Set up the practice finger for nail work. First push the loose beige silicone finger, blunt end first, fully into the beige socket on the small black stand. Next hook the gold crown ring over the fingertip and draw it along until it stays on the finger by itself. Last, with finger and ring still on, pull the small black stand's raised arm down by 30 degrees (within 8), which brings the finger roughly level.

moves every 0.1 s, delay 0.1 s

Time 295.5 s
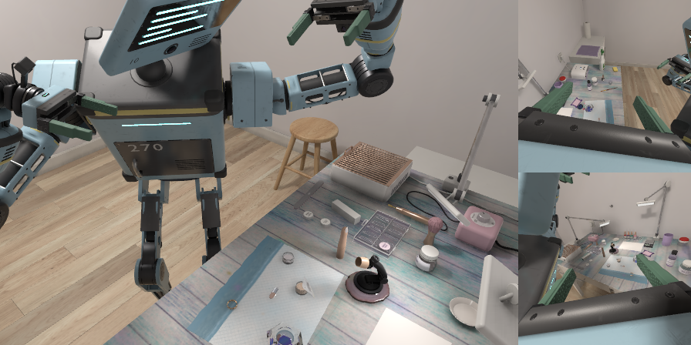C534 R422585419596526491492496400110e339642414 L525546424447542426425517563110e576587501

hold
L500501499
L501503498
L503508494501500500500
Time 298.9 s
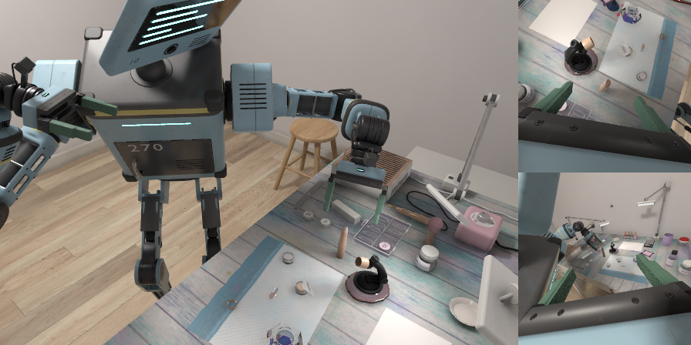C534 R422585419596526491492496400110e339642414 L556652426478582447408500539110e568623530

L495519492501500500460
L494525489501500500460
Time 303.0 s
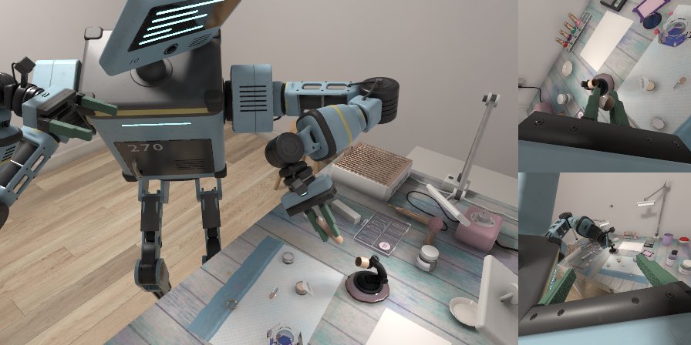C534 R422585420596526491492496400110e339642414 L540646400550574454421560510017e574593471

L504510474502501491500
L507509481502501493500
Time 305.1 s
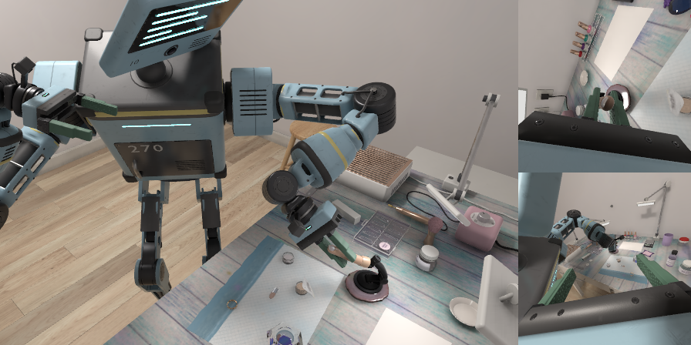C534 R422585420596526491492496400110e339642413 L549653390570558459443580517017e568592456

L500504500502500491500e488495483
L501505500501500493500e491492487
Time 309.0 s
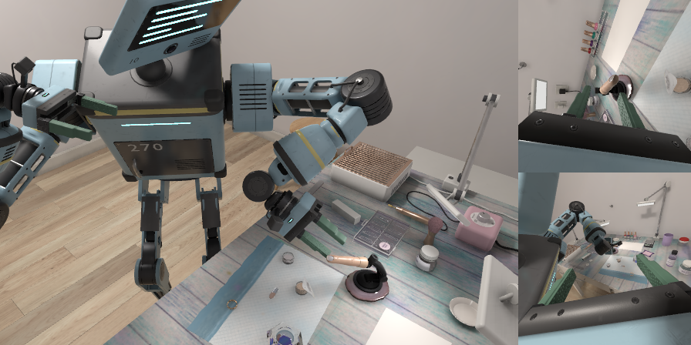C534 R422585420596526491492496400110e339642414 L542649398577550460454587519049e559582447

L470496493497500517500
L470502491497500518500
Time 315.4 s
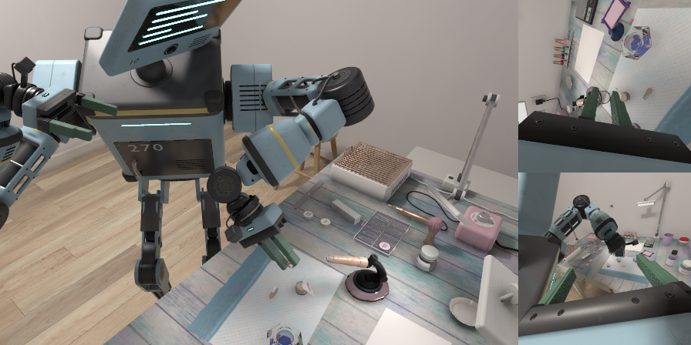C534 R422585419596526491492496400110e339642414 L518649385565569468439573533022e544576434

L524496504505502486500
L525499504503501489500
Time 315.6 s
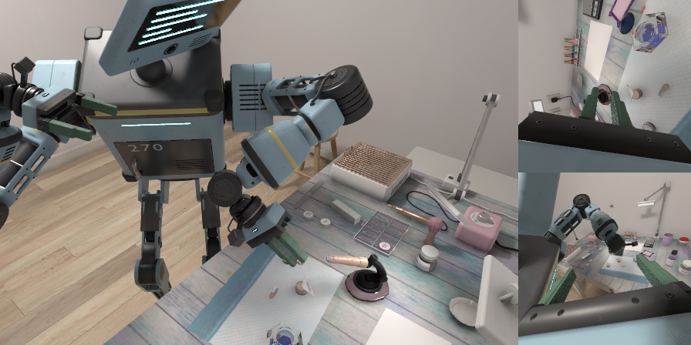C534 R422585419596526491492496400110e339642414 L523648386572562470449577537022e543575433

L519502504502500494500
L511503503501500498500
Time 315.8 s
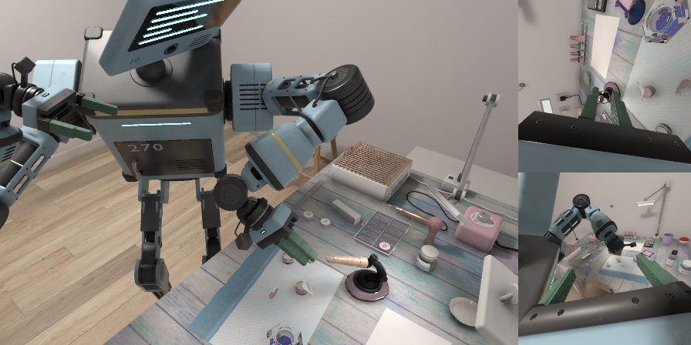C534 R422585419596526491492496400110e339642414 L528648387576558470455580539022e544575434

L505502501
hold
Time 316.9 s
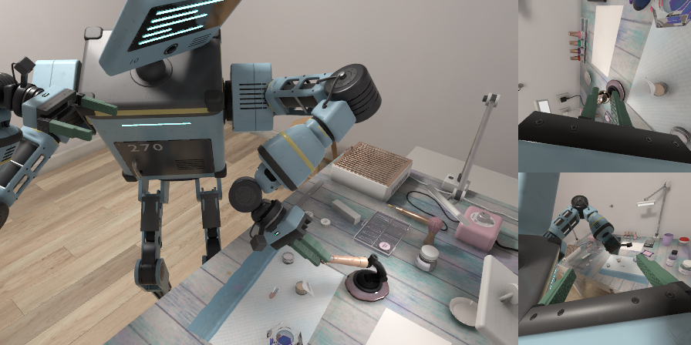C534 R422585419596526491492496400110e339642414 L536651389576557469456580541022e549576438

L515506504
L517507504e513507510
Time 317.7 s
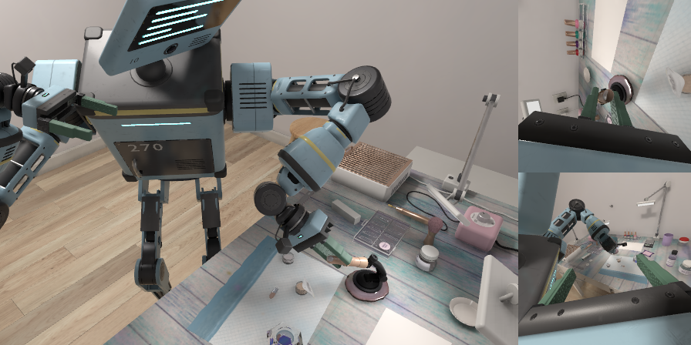C534 R422585419596526491492496400110e339642414 L548656393576557469456580541022e557579445

L503501501
hold
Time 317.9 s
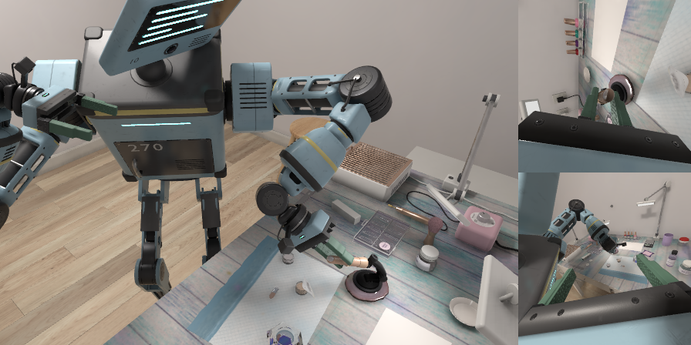C534 R422585420596526491492496400110e339642414 L548656393576557469456580541022e558579446

hold
hold
L502501500500500500517
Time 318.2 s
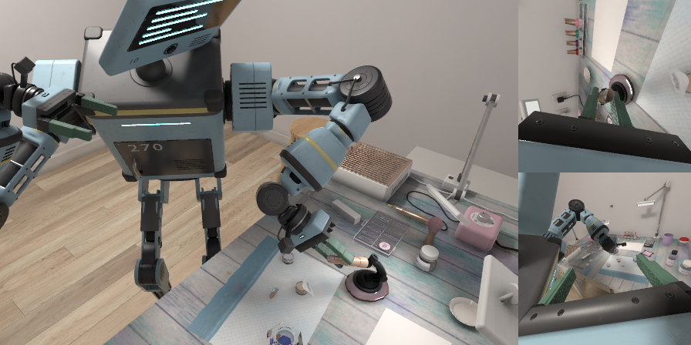C534 R422585419596526491492496400110e339642414 L549656393576557469456580541022e558579446

hold
L501501500
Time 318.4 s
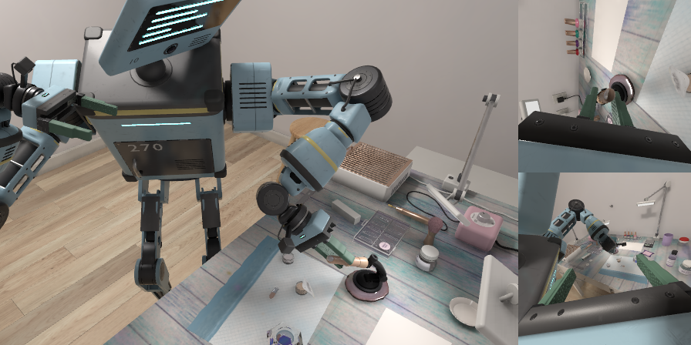C534 R422585419596526491492496400110e339642414 L549656393576557468456580541032e558579446

hold
L499499502
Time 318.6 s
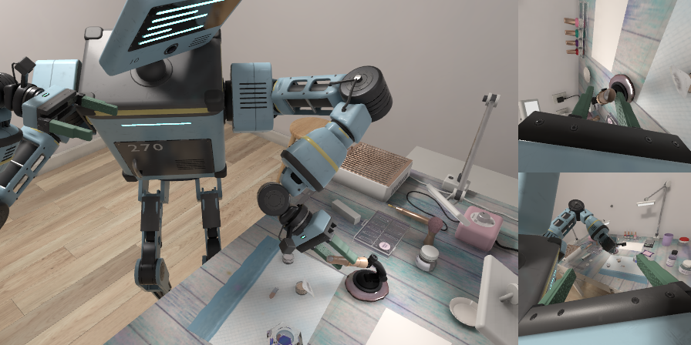C534 R422585419596526491492496400110e339642414 L549657393576557469456580541039e558580446

L499497505
L499493510
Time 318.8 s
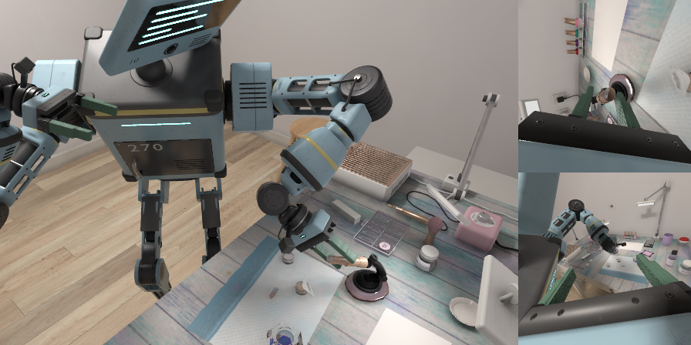C534 R422585419596526491492496400110e339642414 L549656393576557469456580541039e559579447

L499488515500500500503
L503484515501500503492
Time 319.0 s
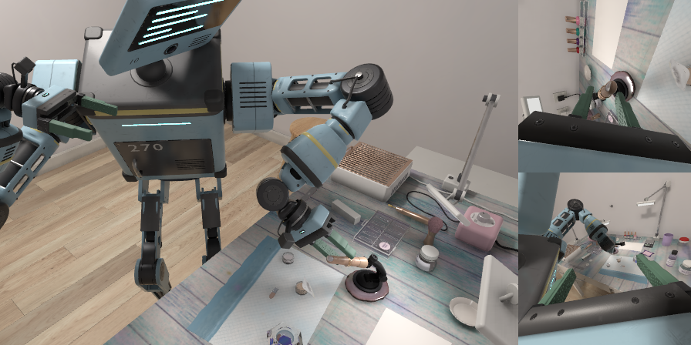C534 R422585419596526491492496400110e339642414 L548654396576557468456580541039e559579448

L508481509501499508500
L513484501501499513478
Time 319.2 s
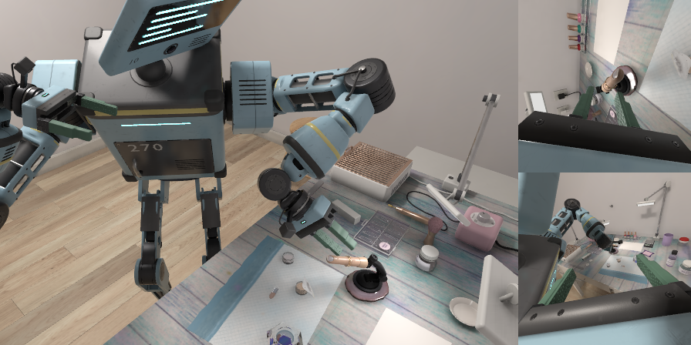C534 R422585419596526491492496400110e339642414 L549650399574560469453578541032e562577452

L515491495501499516500
L516498492501500516490
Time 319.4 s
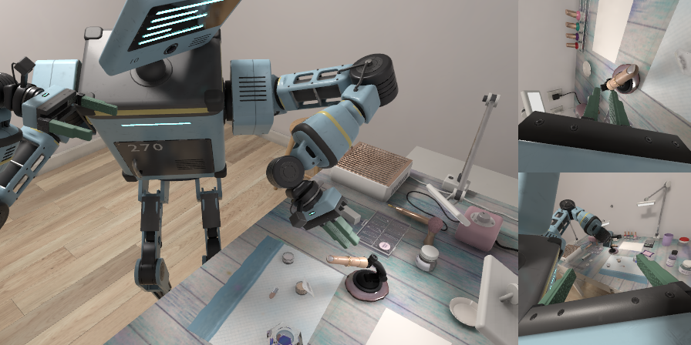C534 R422585420596526491492496400110e339642414 L552647399567568470445573541016e566577460

L515504492501500515500
L512506493501500513495
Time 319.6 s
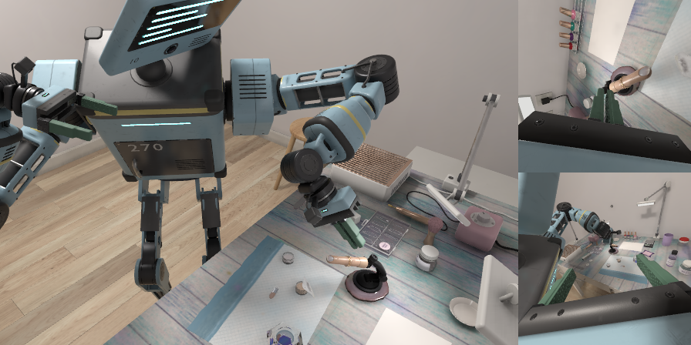C534 R422585419596526491492496400110e339642414 L556647397558576470437565541005e570579468

L507504495501500509500
L504502498
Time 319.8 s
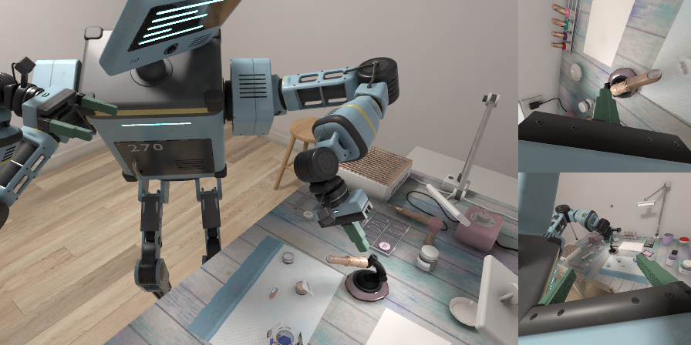C534 R422585420596526491492496400110e339642414 L558649395551581471431559542000e572582472

L502501499500500501500
hold
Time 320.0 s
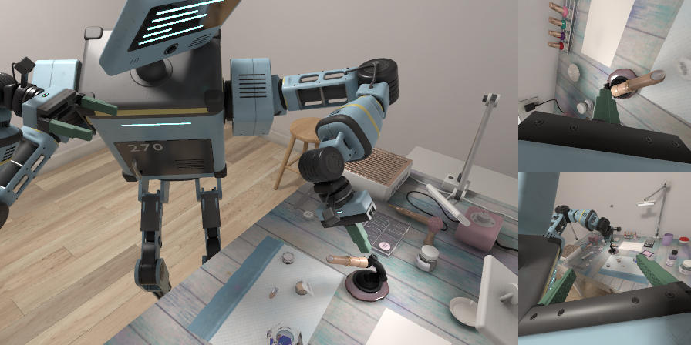C534 R422585419596526491492496400110e339642414 L559649395550582471430557542000e573583473

L500500500
hold
L500501500
L500503500
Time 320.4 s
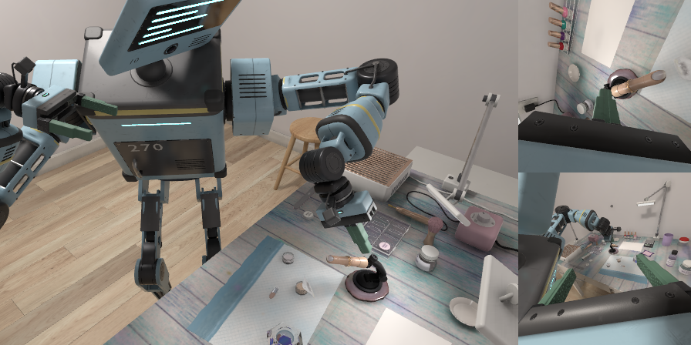C534 R422585419596526491492496400110e339642414 L559649395550582471430557542000e573583473

L500508500
L501512501
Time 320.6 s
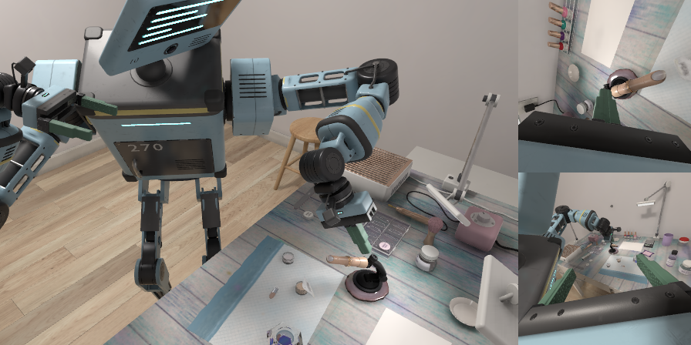C534 R422585419596526491492496400110e339642414 L559650395550582471430557542000e573583473

L501514501500499500500
L500513500e501506497
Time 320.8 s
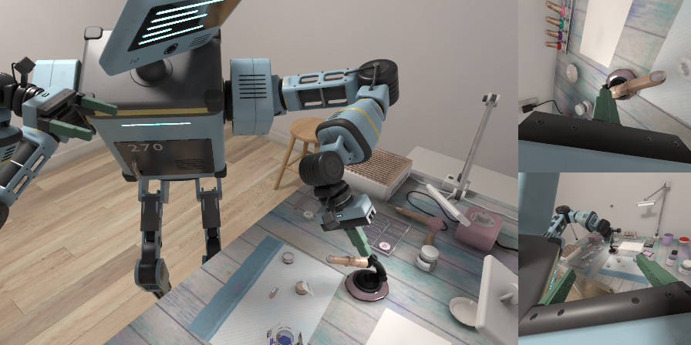C534 R422585419596526491492496400110e339642414 L559652395550582471430557542000e573583472

L498511499
L496509500
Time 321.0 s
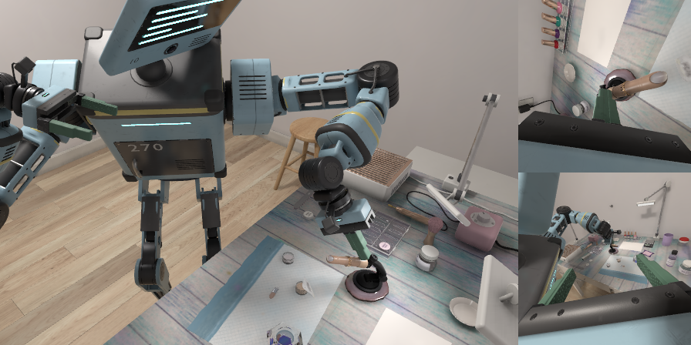C534 R422585419596526491492496400110e339642414 L559655395550582471429557541000e573585471

L494511500
L494512500
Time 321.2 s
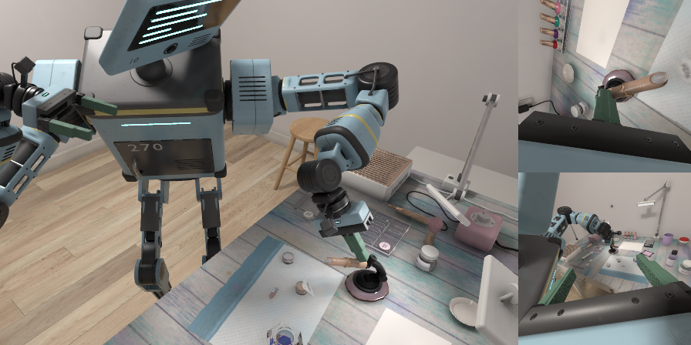C534 R422585420596526491492496400110e339642414 L558656395550582471429558541000e572585470

L495512500
L495512500
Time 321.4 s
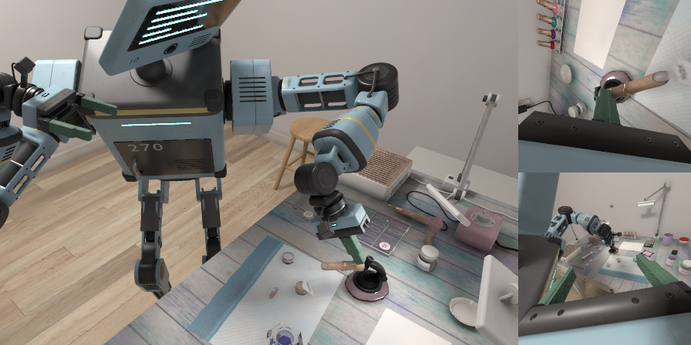C534 R422585420596526491492496400110e339642414 L557658395550582471429558541000e572585469

L496512500
L497512500
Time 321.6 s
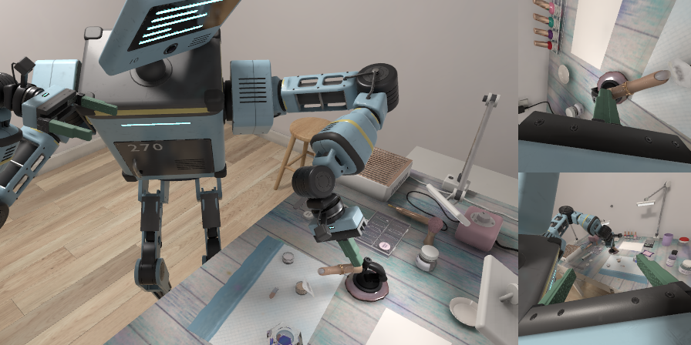C534 R422585420596526491492496400110e339642414 L555660395550582471429558541000e571585467

L498510500
L499508500
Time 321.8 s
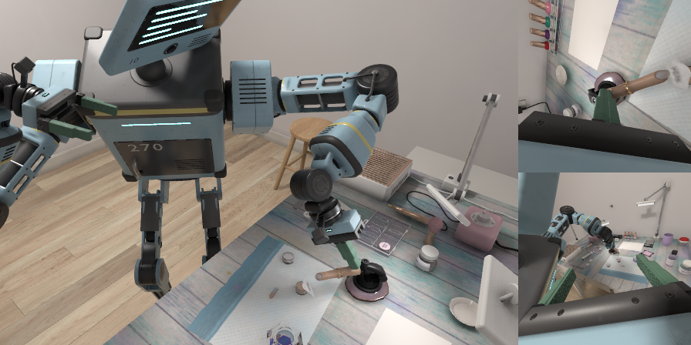C534 R422585420596526491492496400110e339642414 L555662395550582471429558541000e571585466

L500506500
hold
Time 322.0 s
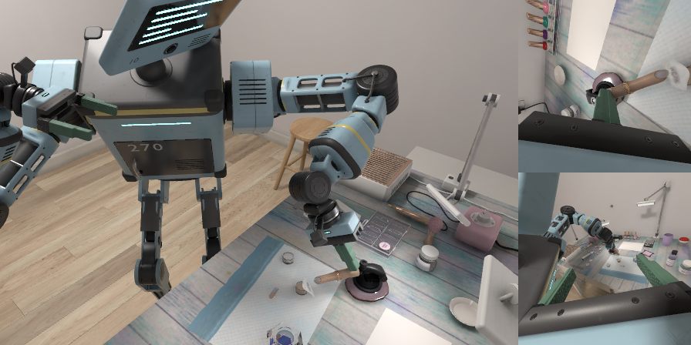C534 R422585420596526491492496400110e339642414 L554663395550582471429558541000e571585465

hold
hold
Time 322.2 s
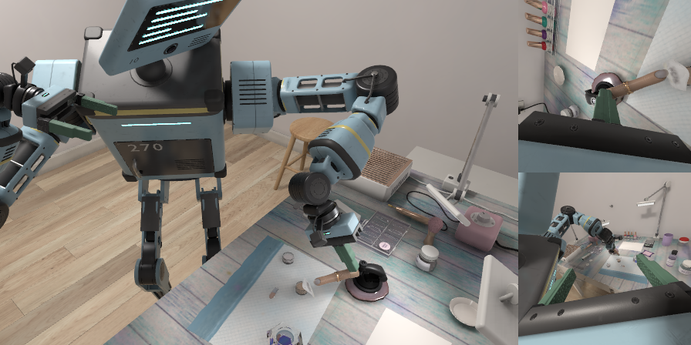C534 R422585420596526491492496400110e339642414 L554663395550582471429558541000e571585465

L501497501
L501491501
L500479501
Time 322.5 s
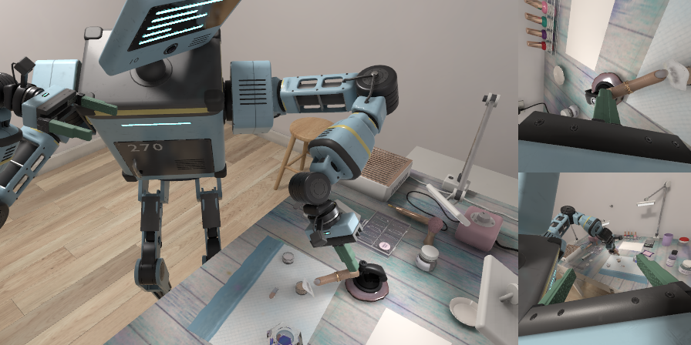C534 R422585419596526491492496400110e339642414 L554663395550582471429557541000e571585465

L498469501500500500522
L495463503
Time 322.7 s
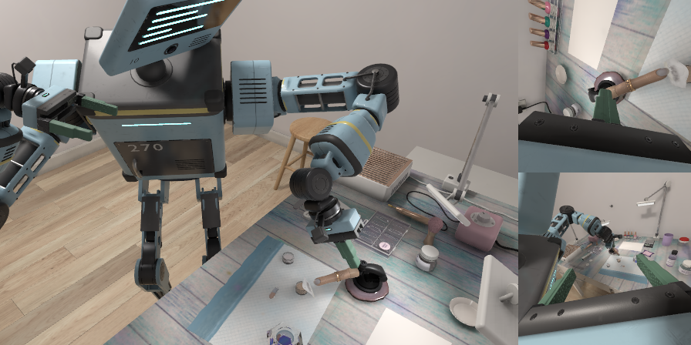C534 R422585419596526491492496400110e339642414 L554659395550582471429557541000e571584467

L492460505500500500540
L490457506500500500540
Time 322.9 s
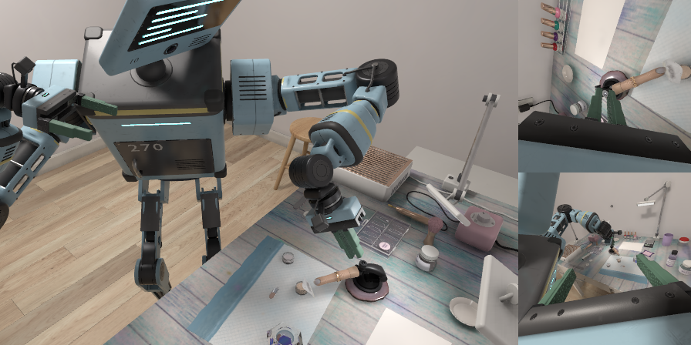C534 R422585419596526491492496400110e339642414 L553651396550582471429557541018e571581469

L489457507500500500538e498489507
L490467506
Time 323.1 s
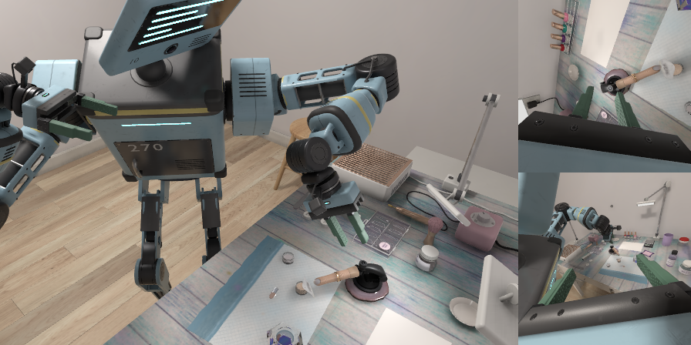C534 R422585419596526491492496400110e339642414 L551642397550582471429558541046e571578471

L494480503
L498491501
